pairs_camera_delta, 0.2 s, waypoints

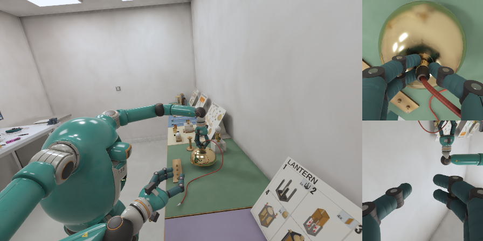R -20 189 556, 53 -30 79, -84 -10 53, 28, tips 0 -23 146, 12 22 147, -12 22 147. L 143 173 1088, 10 95 30, 77 12 -63, 10, tips 0 16 145, 12 -11 146, -12 -11 146. Base. Camera 643, -10 -95 -30

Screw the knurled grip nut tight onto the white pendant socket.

R: position x=-1 y=+0 z=+0 grip=+1 thumb thumb_x=+0 thumb_y=+0 thumb_z=+0 index index_x=+0 index_y=+0 index_z=+0 middle middle_x=+0 middle_y=+0 middle_z=+0 | L: position x=-1 y=+0 z=+0 rotation rx=-0.5 ry=-5.3 rz=-1.7 grip=+15 thumb thumb_x=+0 thumb_y=+6 thumb_z=+0 index index_x=+0 index_y=-9 index_z=+0 middle middle_x=+0 middle_y=-9 middle_z=+1
